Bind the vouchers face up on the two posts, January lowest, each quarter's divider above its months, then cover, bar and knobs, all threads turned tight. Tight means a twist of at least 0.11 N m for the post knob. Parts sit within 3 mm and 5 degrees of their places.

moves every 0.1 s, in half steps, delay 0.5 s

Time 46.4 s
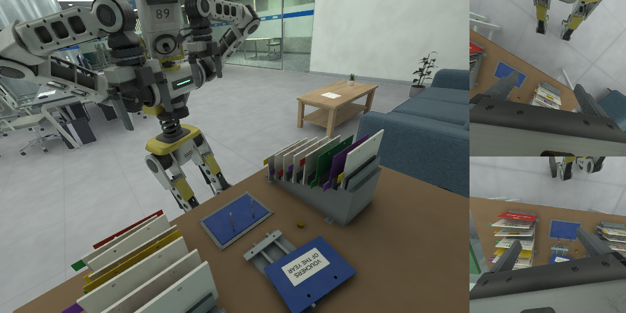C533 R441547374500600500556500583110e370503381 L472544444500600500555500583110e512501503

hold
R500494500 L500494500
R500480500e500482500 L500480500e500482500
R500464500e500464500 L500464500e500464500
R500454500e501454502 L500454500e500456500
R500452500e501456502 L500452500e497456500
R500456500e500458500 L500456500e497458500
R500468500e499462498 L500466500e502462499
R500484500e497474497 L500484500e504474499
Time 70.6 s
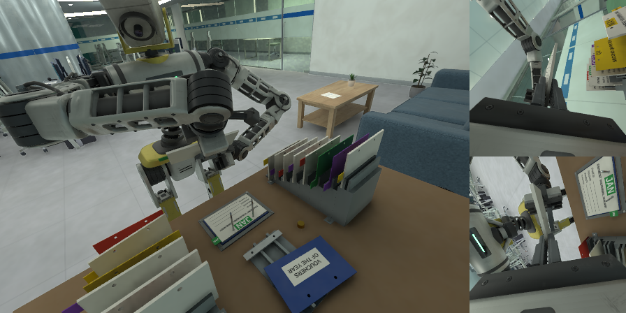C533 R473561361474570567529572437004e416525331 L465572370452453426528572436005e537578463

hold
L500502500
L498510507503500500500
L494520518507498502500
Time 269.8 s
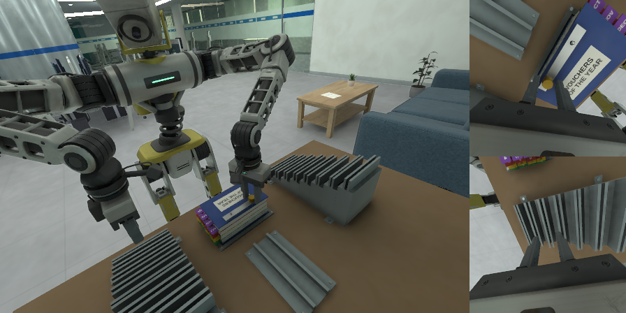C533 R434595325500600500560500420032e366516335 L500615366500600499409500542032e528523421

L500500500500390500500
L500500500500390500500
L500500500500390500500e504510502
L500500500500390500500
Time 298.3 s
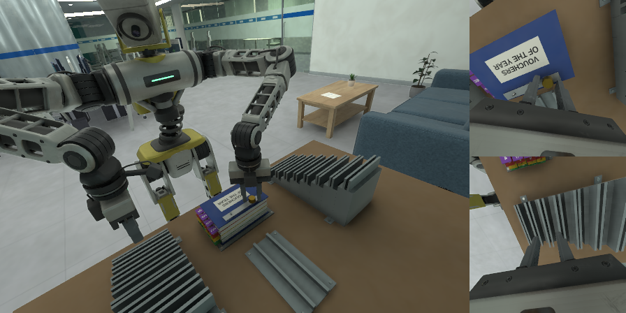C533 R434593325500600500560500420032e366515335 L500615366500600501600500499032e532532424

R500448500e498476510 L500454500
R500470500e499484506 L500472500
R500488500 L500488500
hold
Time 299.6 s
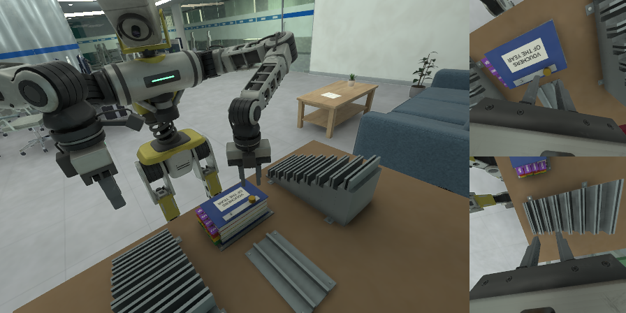C533 R435568325500600500561500421032e365507337 L501600367500600500600500501032e533523427

B509501555
R503500500 L503500500 B509500560
B510500566
B511501571
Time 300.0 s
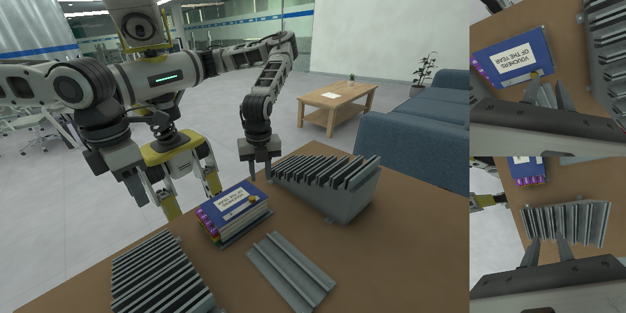C533 R450568325500600500569500427032e378507330 L510600374500600500599500511032e536523437

B511501574
B512501577
B512501579
B512501581
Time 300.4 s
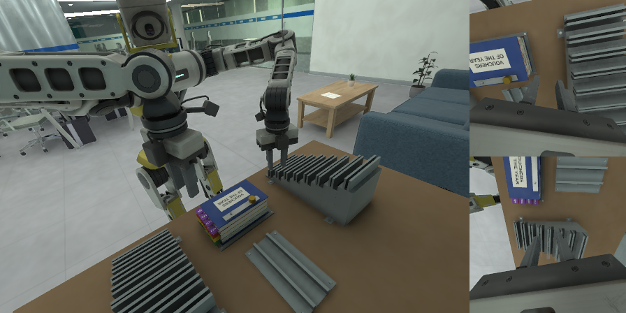C533 R475568330500600500581500441032e404507321 L525600389500600500596500529032e539523456

R501500502 B512501582
B513501581
B513501580
B512501579
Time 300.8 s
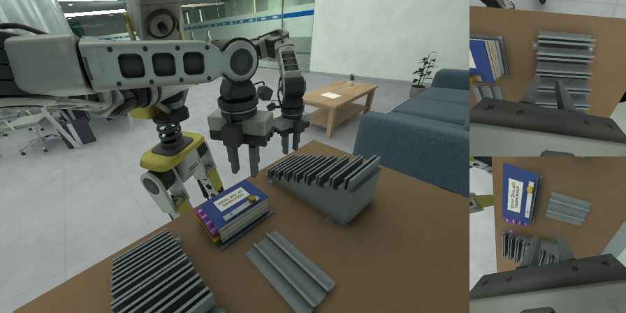C533 R505568342500600500592500462032e438507317 L540600411499600500586500551032e537523479

B511501576
L498500501 B511500573
B510500569
B510501564
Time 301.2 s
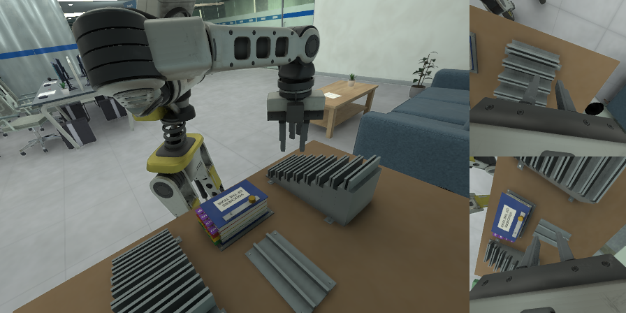C533 R533569362500600500599500486032e474507321 L549600438499600500571500571032e529523503

R499500498 B509501559
B508500553
B507500546
B506500539
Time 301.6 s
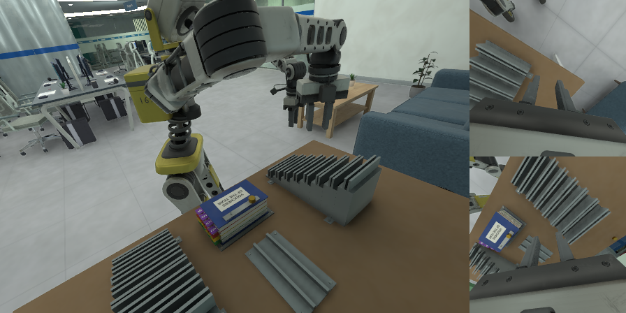C533 R552569386500600500600500509032e504507332 L552601463499600500553500585032e517523523

L502500499 B505500532
B504500525
R499500498 B503500517
R499500496 L500500497 B501500509
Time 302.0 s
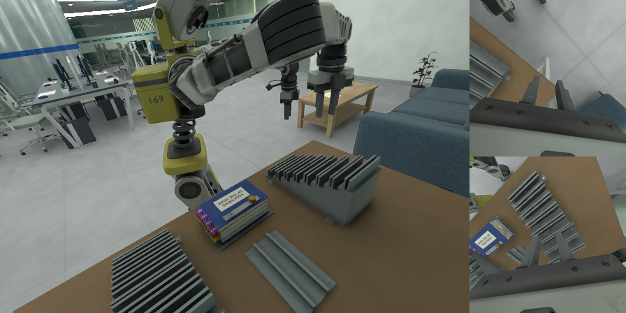C533 R563569405500600500597500525032e524507345 L550601482499600500538500592032e506523535

hold
hold
hold
hold
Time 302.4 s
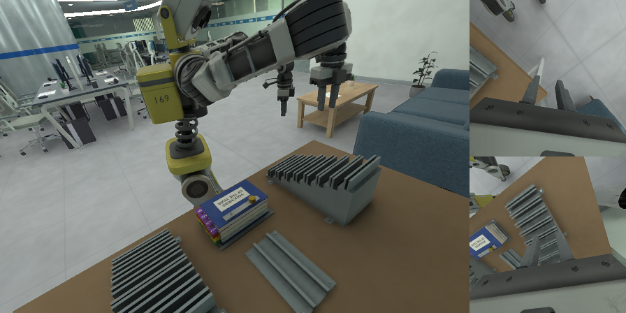C533 R567569415500600500594500533032e533507352 L548601491499600500531500595032e500523540

hold
R500508500e500508500 L500508500e500508500
R500520500e500520500 L500520500e500520500
R500534500e500534500 L500534500e500534500
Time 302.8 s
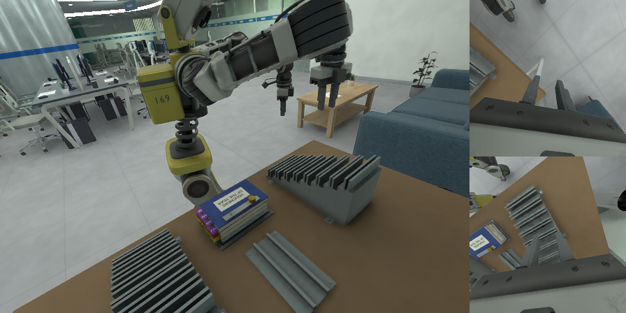C533 R567569415500600500594500533032e533507352 L548601491499600500530500595032e500523540

R500544500e500542500 L500544500e500542500
R500554500e502548499 L500554500e502550499
R500548500e502544499 L500548500e502546499
R500540500e500540500 L500540500e500540500
R500540500e500540500 L500540500e500540500
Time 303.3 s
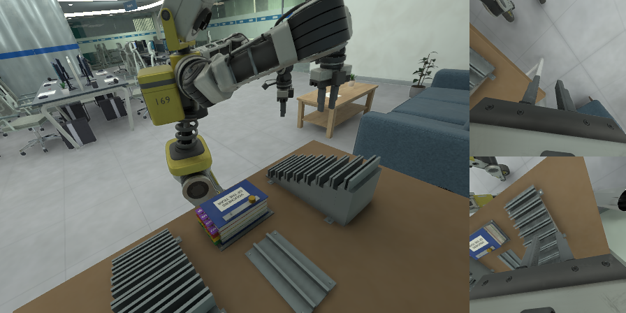C533 R567572415500600500594500533032e534511352 L548604491499600500530500595032e500527540

R500538500e500540500 L500538500e500538500
R500540500e500538500 L501538502e500538500
R500538500e500538500 L500536500e500538500
R500536500e500538500 L500538500e500538500
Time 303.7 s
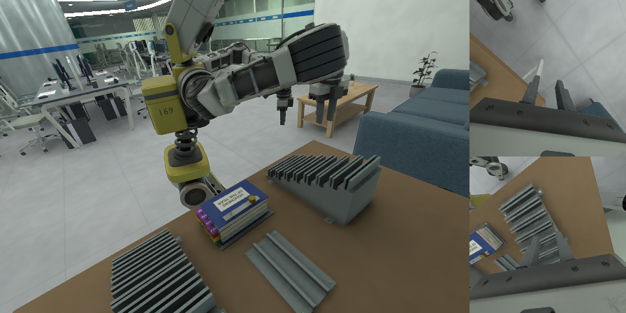C533 R567582415500600500594500533032e534521352 L548615491499600500530500595032e500537540

R500536500e500538500 L500536500e500538500
R500536500e500538500 L500536500e500538500
R500530500e497534500 L500530500e498534501
R500516500e497524500 L500516500e498522501
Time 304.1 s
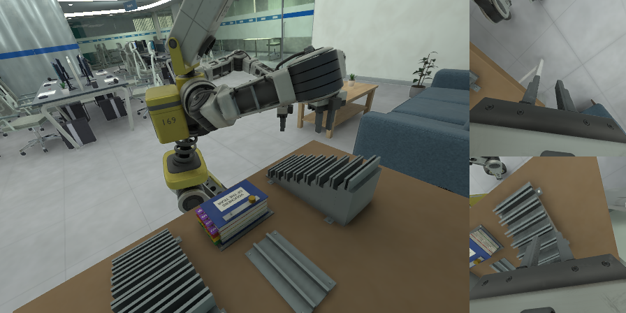C533 R567591415500600500594500533032e534530352 L548623491499600500530500595032e500546540

R500504500
hold
hold
L500504500
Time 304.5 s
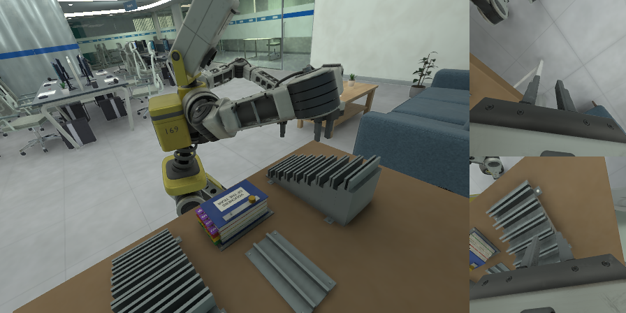C533 R567599415500600500594500533032e534538352 L547631491499600500530500595032e500554540

hold
R500494500502502499503
R500482500503506497500
R503464500505512496505
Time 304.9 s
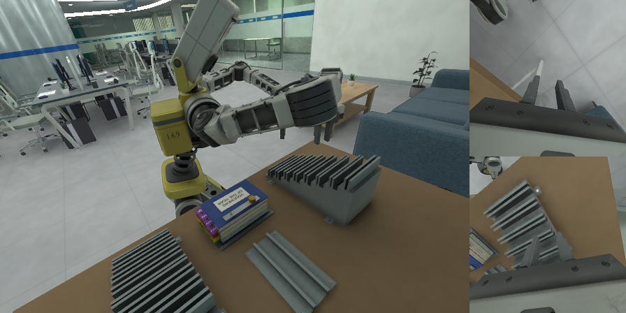C533 R567600415500600500594500533032e534539352 L548632491500600500530500595032e500555540

R504446499508518494500
R512440490511524491504
R522444477514528489500
R534460459514530489500
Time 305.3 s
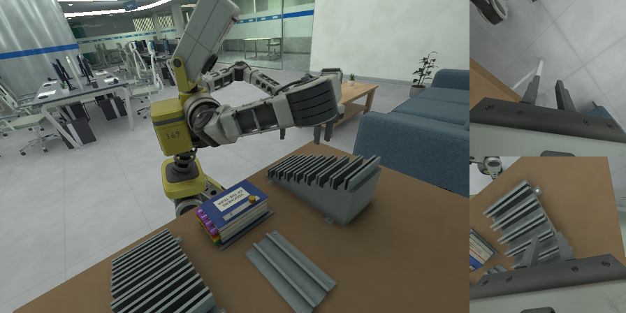C533 R567599415500600501595499532035e533539351 L548633491499600500530500595032e500555540

R547480444514532489500e471514461
R555492435514532489500
R560498431516532487500
R559500429516532487500
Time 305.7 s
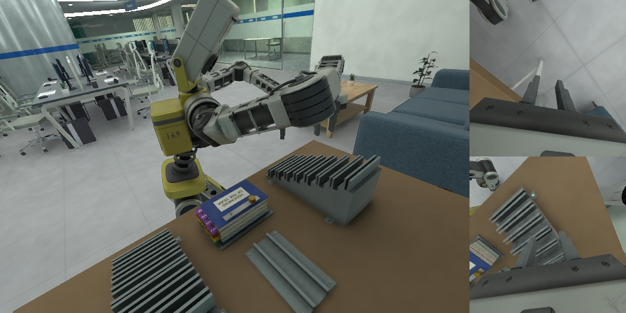C533 R569588414507600507598492517044e529537347 L548633491499600500530500595032e500555540

R557500428513532487500
R559498429513532487500
R559498429514532489500
R560500428514532489500
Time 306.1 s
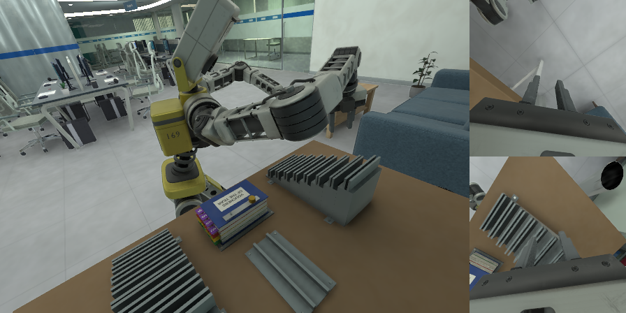C533 R580583401518597515598483492044e523542338 L548633491499600500530500595032e500555540

R560498428514532486500e487512487
R559498426514532486500
R559498426513530487500
R559500426514530489500
